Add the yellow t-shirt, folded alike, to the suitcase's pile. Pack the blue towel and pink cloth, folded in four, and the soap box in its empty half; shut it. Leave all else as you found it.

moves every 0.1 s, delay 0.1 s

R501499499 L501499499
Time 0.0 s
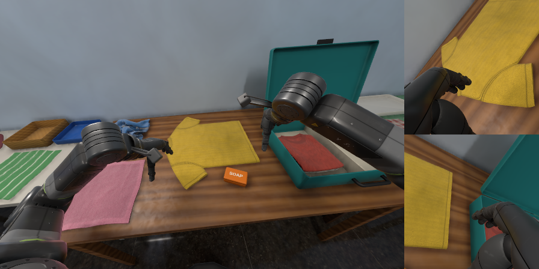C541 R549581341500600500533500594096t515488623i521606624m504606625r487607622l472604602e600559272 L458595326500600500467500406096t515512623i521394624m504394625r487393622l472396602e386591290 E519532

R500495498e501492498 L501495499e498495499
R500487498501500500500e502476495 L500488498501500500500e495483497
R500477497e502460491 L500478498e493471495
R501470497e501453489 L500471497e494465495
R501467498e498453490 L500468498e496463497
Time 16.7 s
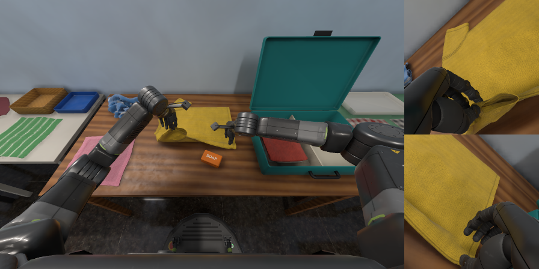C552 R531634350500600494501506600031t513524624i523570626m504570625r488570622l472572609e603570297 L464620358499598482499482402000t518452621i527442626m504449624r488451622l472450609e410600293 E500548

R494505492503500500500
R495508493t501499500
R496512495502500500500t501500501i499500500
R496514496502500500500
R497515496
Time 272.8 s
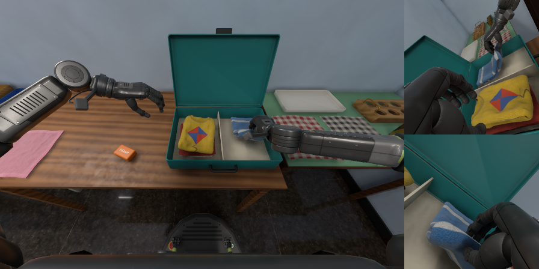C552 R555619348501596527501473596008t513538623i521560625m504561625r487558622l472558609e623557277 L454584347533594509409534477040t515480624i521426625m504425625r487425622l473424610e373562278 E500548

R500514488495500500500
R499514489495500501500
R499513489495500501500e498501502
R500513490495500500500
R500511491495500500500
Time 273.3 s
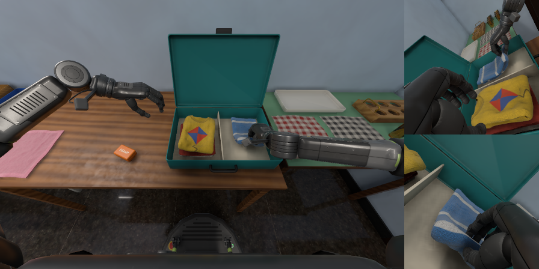C552 R555626342500598518501482598008t513537623i521560625m504561625r487558622l472558609e623558277 L454584347533594509409534477040t515480624i521426625m504425625r487425622l473424610e373562278 E500548

R500510492495500500500
R500510493496501500500
R500510494496500500500
R501509495496500500500
R501507495496500500500
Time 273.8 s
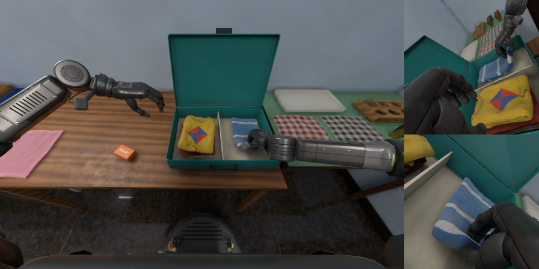C552 R555632339500599511501489599008t513537623i521560625m504560624r487558622l472558609e623559277 L454584347533594509409534477040t515480624i521426625m504425625r487425622l473424610e373562278 E500548

R500507495t503514495
R500506496498500500500
hold
R500500499499500500500
hold
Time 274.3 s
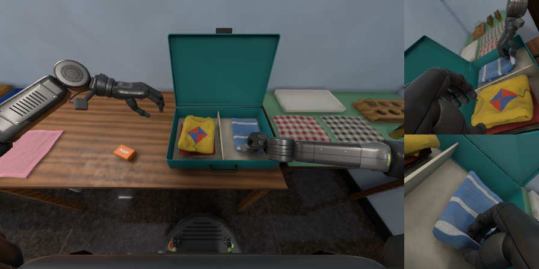C552 R555635337500600507501493600008t513537623i521559625m504560624r487558622l472558609e622560278 L454584347533594509409534477040t515480624i521426625m504425625r487425622l473424610e373562278 E500548

hold
Rr500498500
R500499499499500500500 L500499499
R500499499498500500500 L500500499500498500500
R500499499497500500500t503512496m500497499 L499500500500497501500
R500498500496500500500t503505498i500497499m500499500r500501499l500503500 L499500500499496501500
R500498500496500500500t502495501i500504501m500504501r500507499l500507500 L499500500499496501500
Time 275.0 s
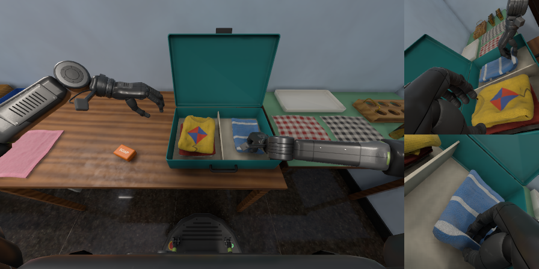C552 R555635337500600503501497600009t513536624i521559625m504560624r487558622l472559609e622559279 L454585347532594509410533474040t515480624i521426625m504425625r487425622l473424610e372562277 E500548

R500498500496500500500t502492501i500506501m500505501r501508499l500507500 L498501500499496501500
R500499500495500500500t501492501i500506501m499506501r501507500l500507500 L498501500499496501500
R500498500495500500500t501493500i500505500m499504500r500504500l500506500 L498501501499495502500
R500498500495500500500t500496500m500503500r500503500 L498501501499494502500
R501498500495500500500t500499500i500501500 L498501501499494502500
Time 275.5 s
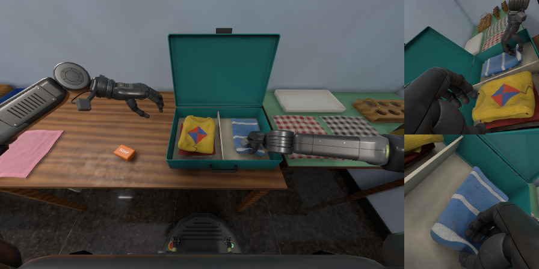C552 R555635337500600496501504600026t515526624i521567625m504567625r488567621l472569609e621557280 L453586348529595510411531467040t515480624i521426625m504425625r487425622l473424610e372561276 E500548

R501497499495500500500e497493504 L498501501499494501500
R500496498495500500500 L498501501499493502500
R500495498494500500500 L497502501499493502500i500501500m500501500r500501500
R500495497494500500500 L497503501499493502500
R500493497495500500500t500499500i500501500l500501500 L497502502499493502500
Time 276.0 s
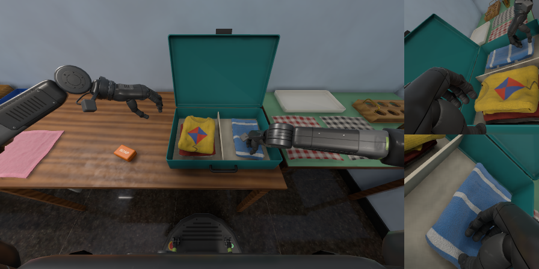C552 R555634337500599487501513599027t515526625i521568626m504568626r488568621l472570609e620555282 L452587349525596511414528457040t515481624i521426625m504426625r487426622l473424610e371560275 E500548

R500492496496500500500 L497502502498492502500
R500491495497500500500m500501500r500501500 L497502502498492502500t500499500
R500490494497500500500 L497502501498492502500
R500489494i500501500l500501500 L497502501499492502500
R500488494498500500500 L497502502499492502500
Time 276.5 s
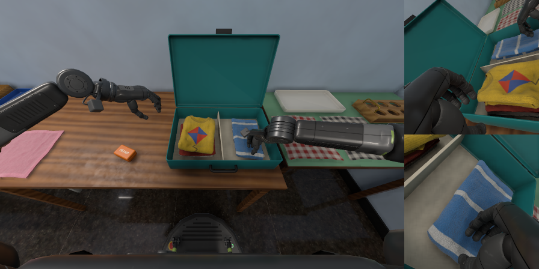C552 R555630335500598481501519598029t515525625i521568626m504569626r488569621l472571609e621553281 L450589350521597511420523445039t515480624i521427625m504426625r487426622l473424610e370559274 E500548

R500486495t500499500r500501500 L497502502499492502500l500501500
R500485497 L498502502498492503500
R500485498m500501500l500501500 L498502502498492503500
R499485499500499500500 L498502502498492502500
R497483500501498500500t500499500i500501500 L497502502499492502500t500498500i500501500
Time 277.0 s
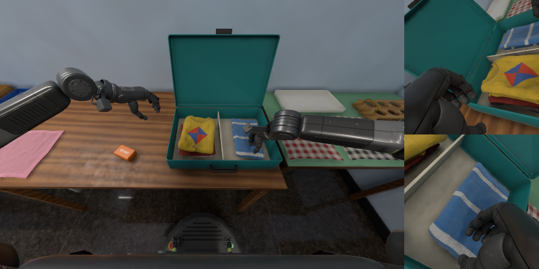C552 R555623333500598480501520598030t515524625i521569626m504570626r488570622l472572609e621550280 L448591352515598511428518433038t515480624i521427625m504426625r487426622l472424610e371558275 E500548

R495482500501497500500 L497503501499492502500t501494500i500503500m500502500
R493482500502496501500m500501500r500501500e500489500 L497502501499493502500t500499500i500501500m500501500
R492482501502494501500e499490501 L497502501498493502500t500502500e501496502
R491481502502493501500t500499500i500501500l500501500 L497502502499493502500i500499500
R490479502503493501500 L498501502499493502500
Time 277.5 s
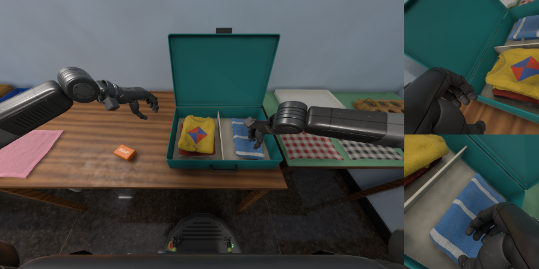C552 R552615334500598482494518598032t515524625i521570626m504571626r488571622l472572609e621546280 L447592353511599510436514425036t515478624i521428625m504427625r487426622l472424610e371557275 E500548

R489479502504493501500t500499500r500501500 L498503501499494502500r500501500
R488478502504492501500 L498501501499495502500
R487478503504491501500t500499500m500501500l501501500 L498501501499495502500
R486477504505490501500 L499501501499495501500
R484475505505489501500i500501500l500501500 L499501501499495501500
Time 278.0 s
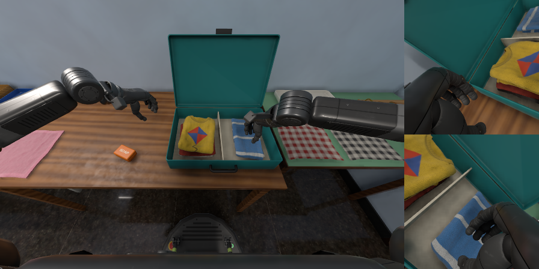C552 R546606336501599488481512597034t515522624i521571626m504571626r488572622l473574609e620543281 L445594354507599509443511419037t515479624i521428625m504427625r487427622l472424610e372557277 E500548

R483475505505488501500 L498501500499496501500
R483473507506488501500t500499500m500501500r500501500l500501500 L499500500499496501500
R483473507507488502500e496490504 L499500500499497501500
R486478506506490502500e495491503 L500500500500498501500
R493488503
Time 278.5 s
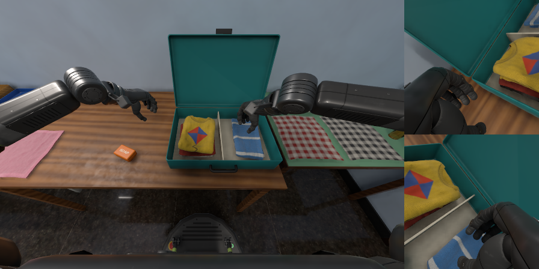C552 R538593340500600498462502592036t515522624i521572626m504573626r488573622l473575609e618539283 L445594354505600507448509415037t515479624i521428625m504427625r487427622l472424610e372557277 E500548

R498496500
hold
hold
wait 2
L499499499
hold
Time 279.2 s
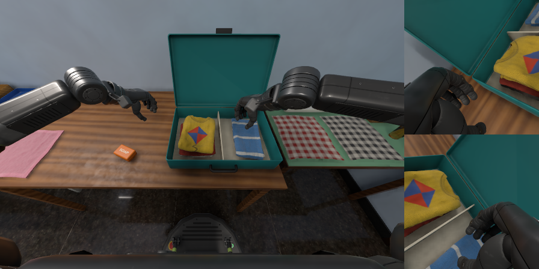C552 R537592340500600500459500591036t515521624i521572626m504573626r488573622l473575609e618539283 L445594354505600508448509415037t515479624i521428625m504427625r487427622l472424610e372557277 E500548

hold
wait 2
B500502500
B500506500
B499512500
L498499499 B499517500
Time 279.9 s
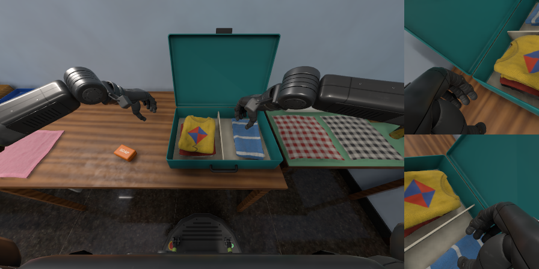C552 R537592340499600500459500591036t515521624i521572626m504573626r488573622l473575609e617539283 L444594354504600508448509415037t515479624i521428625m504427625r487427622l472424610e371557277 E500548

B499521500
B499525499
B498530499
B498534499
B498538500
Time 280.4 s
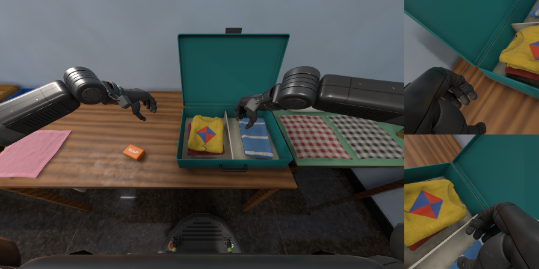C552 R537592340500600500459500591036t515521624i521572626m504573626r488573622l473575609e616539283 L444594354505600508448509415037t515479624i521428625m504427625r487427622l472424610e369557277 E500548

B498542500
B497546500
B497550499
B497554499
B497555499
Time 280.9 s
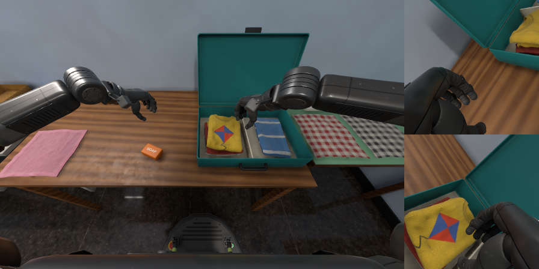C552 R537592340500600500459500591036t515521624i521572626m504573626r488573622l473575609e615539283 L444594354505600508448509415037t515479624i521428625m504427625r487427622l472424610e369557277 E500548

L499499499 B497558499
B496562499
B496565499
B496566499
B496568499
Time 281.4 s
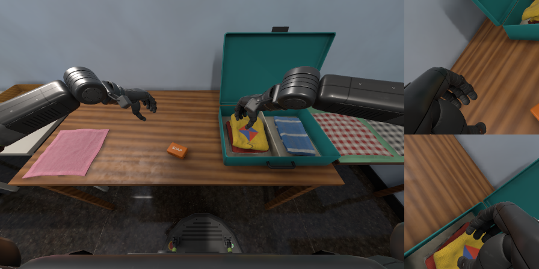C552 R537592340500600500459500591036t515521624i521572626m504573626r488573622l473575609e618539283 L444594354505600508448509415037t515479624i521428625m504427625r487427622l472424610e372557277 E500548

B496570499
B496570499
B496572499
B496571499
B496572499
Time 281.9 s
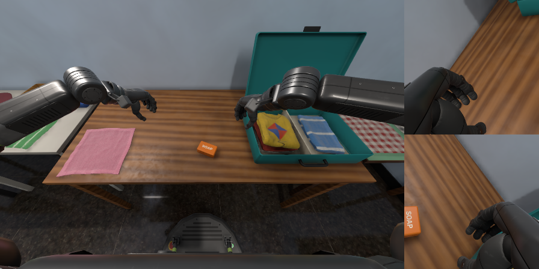C552 R537592340500600500459500591036t515521624i521572626m504573626r488573622l473575609e614539282 L444594354505600508448509415037t515479624i521428625m504427625r487427622l472424610e368557277 E500548

B496571499
B496573499
B496570499
B496569499
B496569499
